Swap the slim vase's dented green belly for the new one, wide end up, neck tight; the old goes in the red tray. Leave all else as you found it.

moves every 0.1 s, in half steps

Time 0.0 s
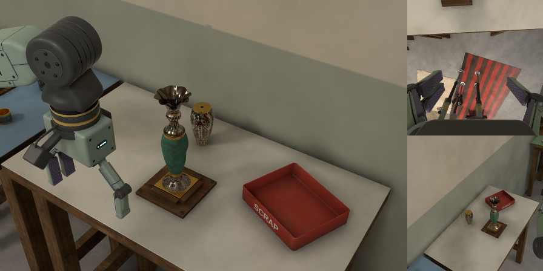C538 R457637386500600500580500440120e376608411

hold
B505500500
B516500500
B531500500
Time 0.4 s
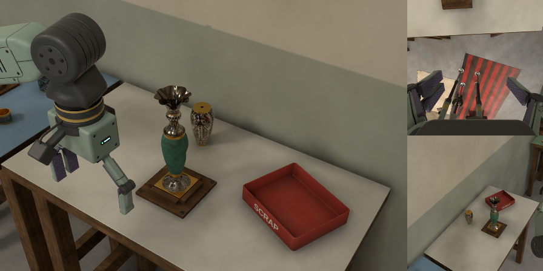C538 R458637388500600500580500440120e378608414

B545500500
B555500501
B559500501
B557500500
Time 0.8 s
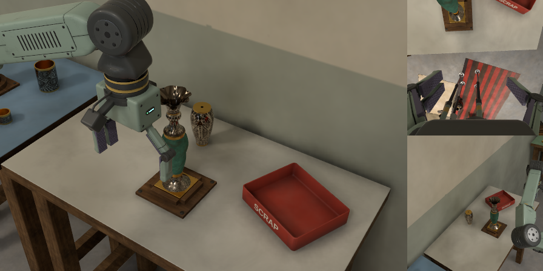C538 R473637408500600500580500440120e390608431

B551500500
B539500500
B524500501
hold
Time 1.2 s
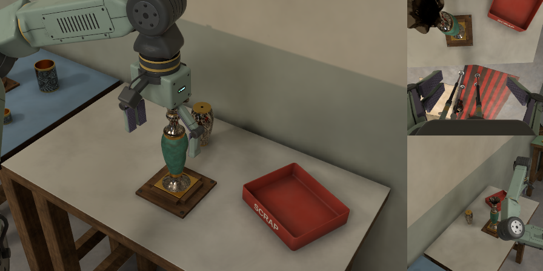C538 R482638420500600500580500440120e401608445

hold
hold
hold
hold
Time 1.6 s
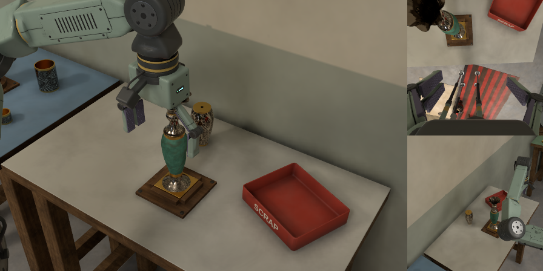C538 R482637420500600500580500440120e401608445

hold
hold
R500482513500504500475
R501466530500510500500
R504464558500518500500
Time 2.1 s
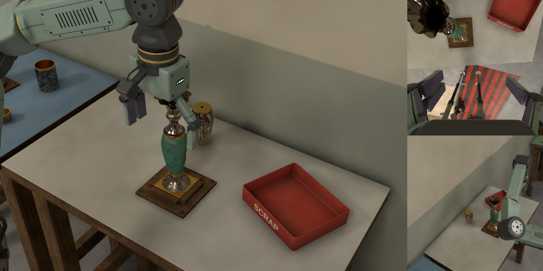C538 R482634423500600500578500437115e401608445

R506474581500522500500
R504484596500522500500e510518511
R503490594500522500500e504506503
R504494591502524499500e502496499
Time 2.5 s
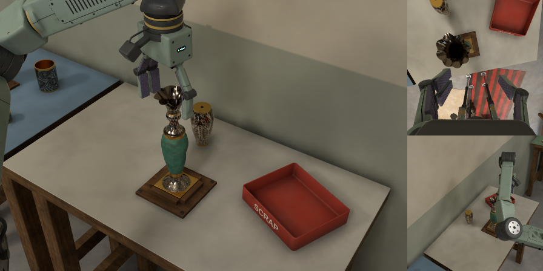C538 R483629441500600499567499426095e403611447

R505498584503522501500e504494498
R504502564503518501500e505496497
R502502541502514499500e504498498
R501500521
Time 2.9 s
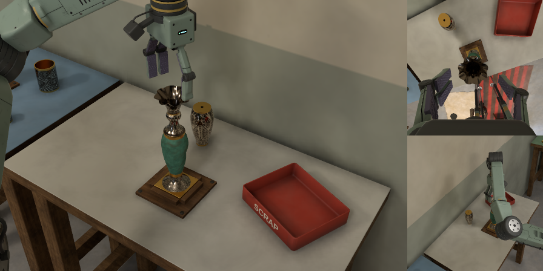C538 R484629455500600499556499417095e404610447

hold
R500502500503500501500
hold
R500504500500500500491
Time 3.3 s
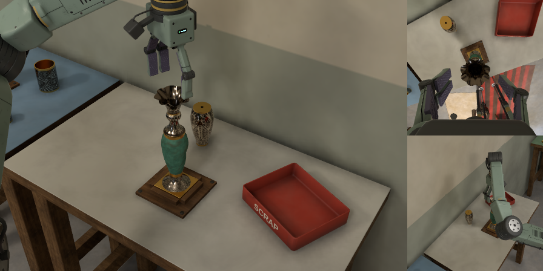C538 R484629456500600500555500416095e404610447

R500528500
R500554500
R500558500
R502544499
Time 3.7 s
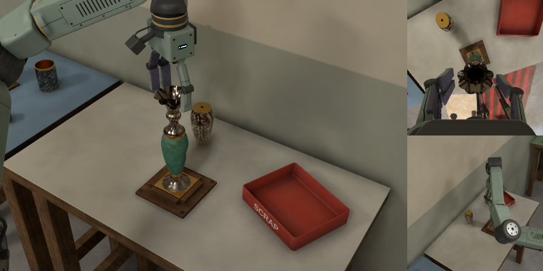C538 R484638456500600500555500416086e402615449

R500524500
R500508500
hold
R500500500500500500460
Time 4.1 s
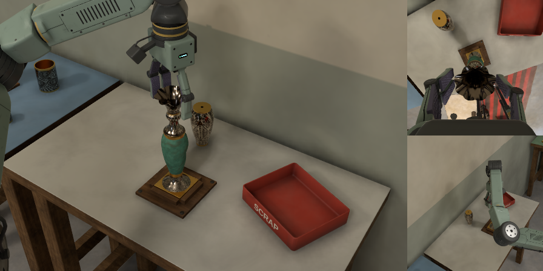C538 R484641456500600500555500417086e401616450

R500500500500500500460
R500498500500500500460
R500498500500500500460
R500500500500500500460
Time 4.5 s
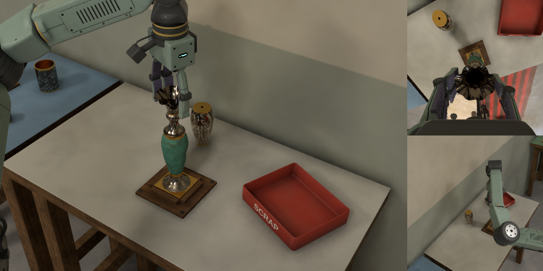C538 R484641456500600500555500417068e401616450

R500500500500500500490
R500500500500500500490
R500500500500500500490
hold
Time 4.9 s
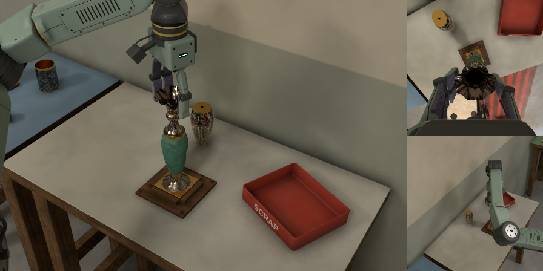C538 R484641456500600500555500417067e401616450

hold
hold
hold
R500500500500454500500
R500500500500408500500
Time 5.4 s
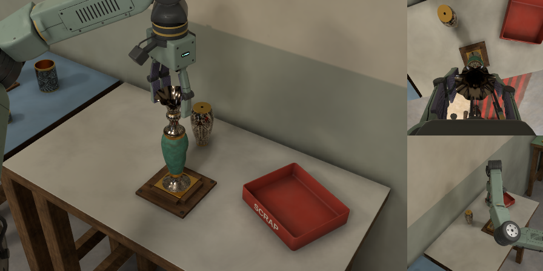C538 R484641456500600500573500431067e401615449

R500500500500390500500e486456476
R500500500500392500500
R500500500500390500500e494478487
R500500500500390500500e498494496
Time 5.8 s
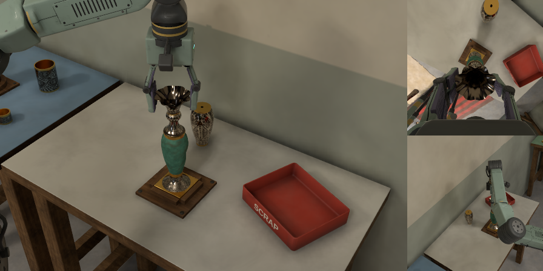C538 R484641456500600500600500506067e399608445

R500500500500388500500e503500501
R500500500500390500500e504504503
R500500500500390500500e502498499
R500500500500388500500e501502502
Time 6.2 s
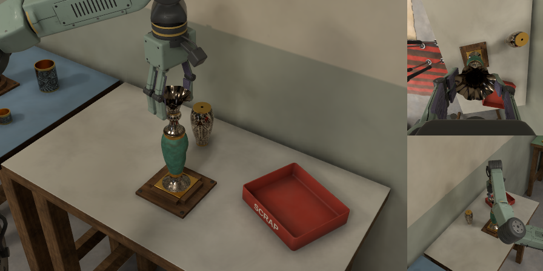C538 R484641456500600500564500577067e398608445

R502500499500390500500e503500501
R502500499500390500500e503500501
R500500500500388500500e500492496
R501500502500388500500e499496498
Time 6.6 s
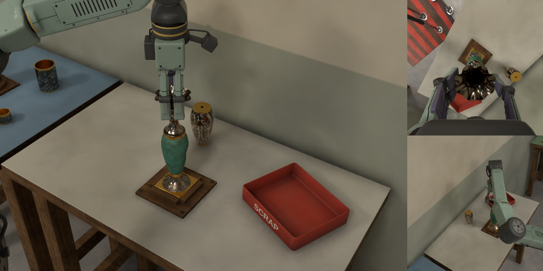C538 R484641456500600500487500599067e398607445

R501500502500390500500e501502502
R500500500500392500500e499498498
R500500500500390500500e500502500
R500500500500388500500e500500500
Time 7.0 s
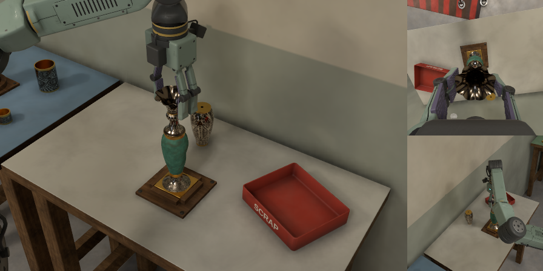C538 R484641456500600500419500559067e399607445

R501500502500388500500e501502502
R500500500500388500500e499504503
R500500500500388500500e497500499
R500500500500390500500e498502501
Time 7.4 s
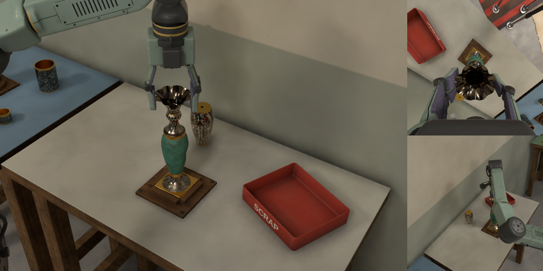C538 R484641456500600500402500481067e399607445

R501500502500388500500e497500499
R501500502500390500500e500502500
R501500502500390500500
R500500500502398499500e491472482
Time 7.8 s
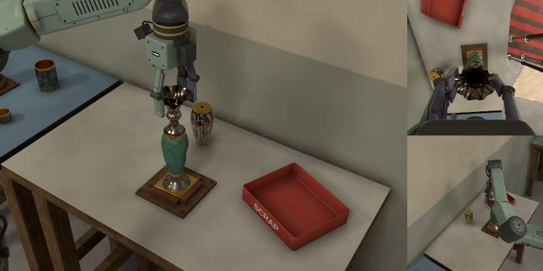C538 R484641456500600499446499416067e399606444

R498500501502432499500
hold
hold
hold
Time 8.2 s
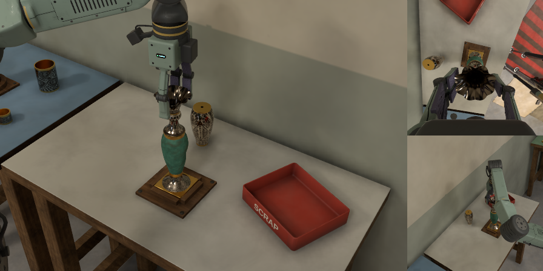C538 R484641456500600500464500407067e398603442

R500500500500500500515
hold
hold
hold
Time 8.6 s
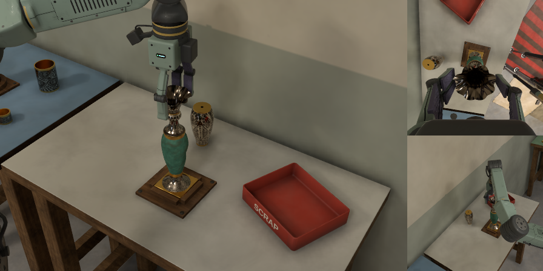C538 R484641456500600500464500407083e398603442

hold
hold
R500500500500524500500
R500500500500566500500
R500500500500596500500
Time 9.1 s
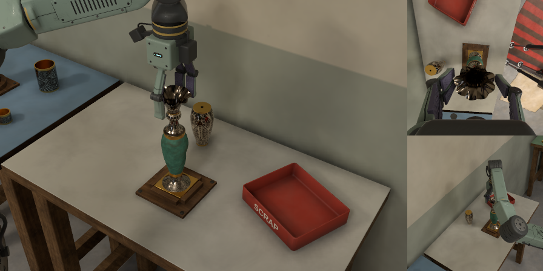C538 R484641456500600500451500413083e398606444

R501500502500602500500
R500500500500606500500
R500500500500604500500e513542523
R500502500500606500500
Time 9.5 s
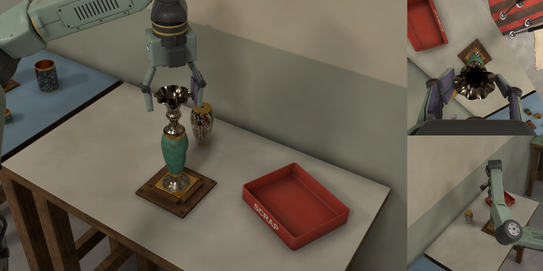C538 R484641456500600500402500480083e401614449

R500502500500606500500e505512506
R500500500502608499500
R500498500502606499500e498494496
R500502500500604500500
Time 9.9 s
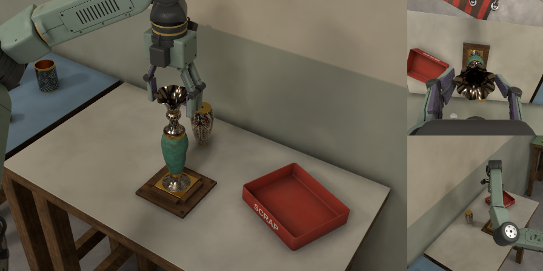C538 R484641456500600500417500555083e401616450

R500500500500606500500e498494496
R500500500500606500500
R500498500500606500500e499494498
R500502500500606500500e500498500
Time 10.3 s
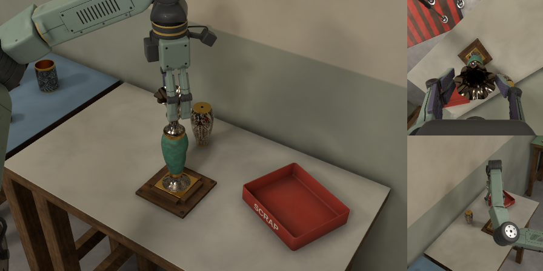C538 R484641456500600500480500598083e402616450

R500500500500606500500e496494497
R500500500500604500500e503502501
R500500500500604500500e499496498
R500500500500608500500e501504502
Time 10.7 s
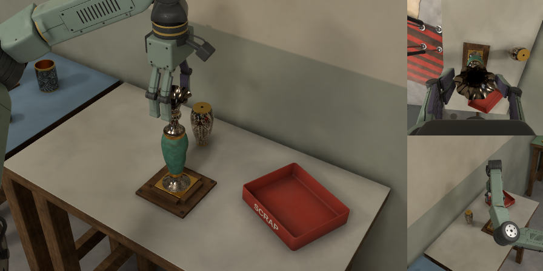C538 R484641456500600500555500584083e402616450

R500500500502608499500e497498499
R500500500500606500500e501504502
R500500500500606500500e499496498
R500500500500604500500e500502500
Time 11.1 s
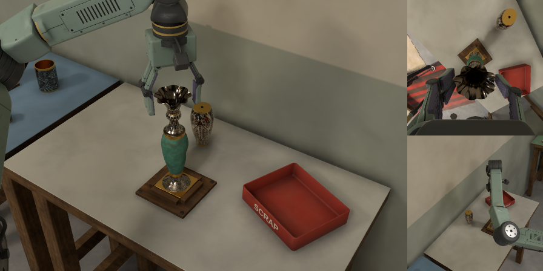C538 R484641456500600500598500521083e402616450

R500500500500608500500e499496498
R500500500500606500500e501502502
R500500500500606500500e499496498
R500500500500608500500
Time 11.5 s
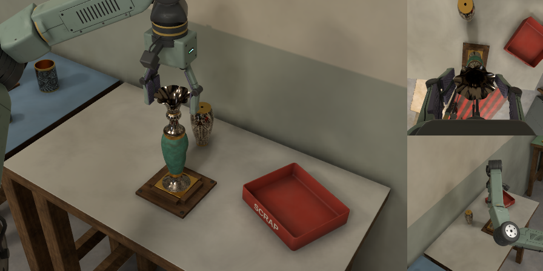C538 R484641456500600500583500445083e401616450

R500500500500606500500e506518508
R500500500500582500500e504508505
R500500500500540500500
hold
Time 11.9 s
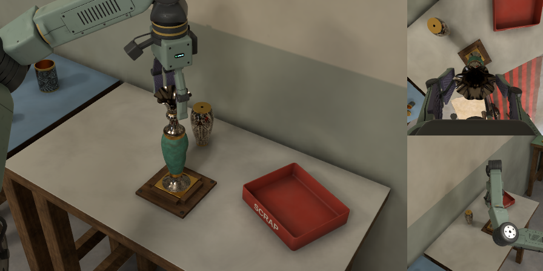C538 R484641456500600500540500408083e402618451

hold
hold
R500500500500498500460
R500500500500500500460
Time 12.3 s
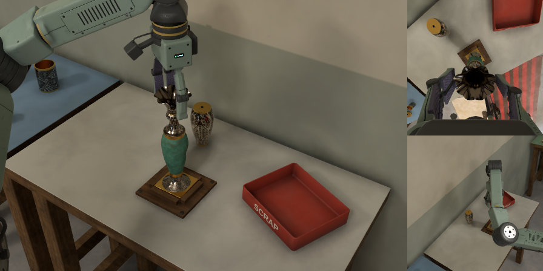C538 R484641456500600500540500408079e402618451

R500500500500500500460
R500500500500500500460
R500500500500500500460
R500500500500500500490
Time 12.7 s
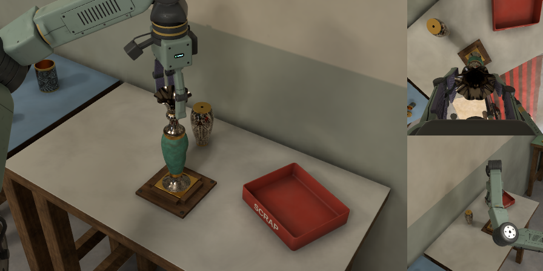C538 R484641456500600500540500408068e402618451

R500500500500500500490
R500500500500500500490
R500500500500476500500
R500500500500434500500
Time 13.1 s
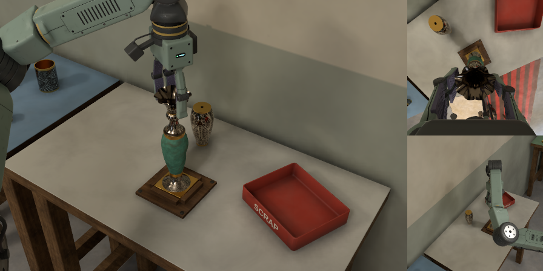C538 R484641456500600500551500414067e402618450

R500500500500404500500e486462480
R500500500500394500500
R500500500500392500500
R500500500500394500500
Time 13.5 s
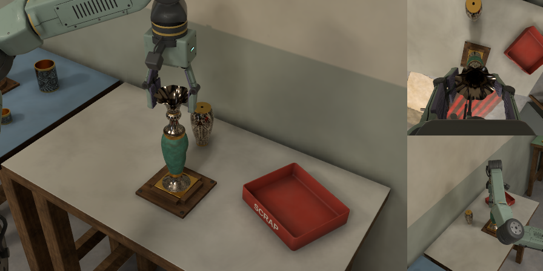C538 R484641456500600500597500475067e399610446

R500500500500394500500e497482490
R500500500500392500500e502496499
R500500500500394500500e503500501
R500500500500394500500e504504503
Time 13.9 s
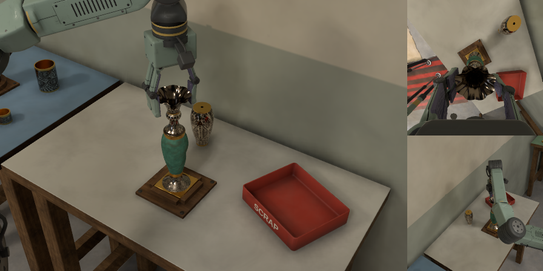C538 R484641456500600500590500543067e398608445

R500500500500394500500e502496499
R502500499500392500500e502498499
R502500499500394500500e501496497
R500500500500392500500e504504503
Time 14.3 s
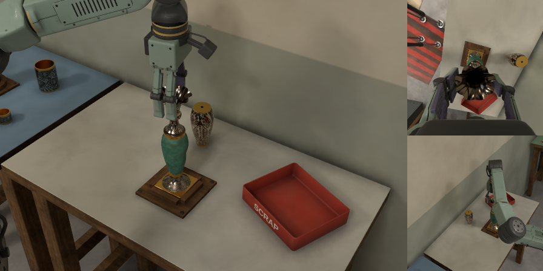C538 R484641456500600501524500597067e399607445

R500500500499392498500e502504504
R500500500499394498500e501502502
R502500499500396500500e499496498
R501500502500394500500e499496498
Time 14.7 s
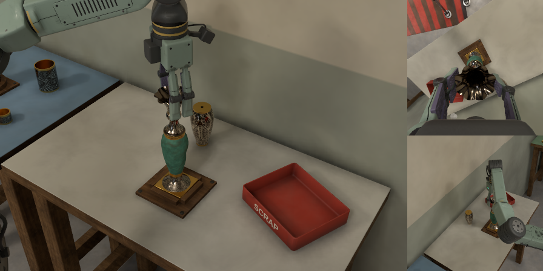C538 R484641456500600500448499585067e399607445

R501500502499392498500e501502502
R500500500499392498500e499500498
R502500499500392500500e501504502
R500500500500392500500e499504503
